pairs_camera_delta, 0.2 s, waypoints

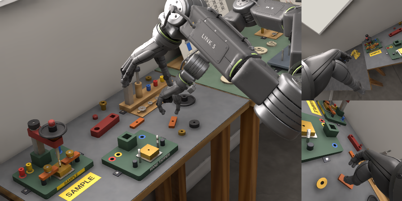R 68 38 1798, 6 86 50, -98 -5 20, 34, tips 12 16 105, 20 62 105, 6 62 105, -8 34 55, -18 33 50. L -5 -45 1156, 7 86 50, 96 7 -26, 81, tips 13 10 103, 18 -89 104, 3 -90 105, -11 -90 102, -24 -88 86. Base. Camera 1010, -7 -86 -50

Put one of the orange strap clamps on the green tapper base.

R: position x=+8 y=-6 z=+35 rotation rx=-0.3 ry=+0.8 rz=+0.1 thumb thumb_x=+0 thumb_y=+0 thumb_z=+0 index index_x=+0 index_y=+0 index_z=+0 middle middle_x=+0 middle_y=+0 middle_z=+0 ring ring_x=+0 ring_y=+0 ring_z=+0 little little_x=+0 little_y=+0 little_z=+0 | L: position x=+0 y=+0 z=+0 | base forward=+0 left=+0 turn_left=+0.0
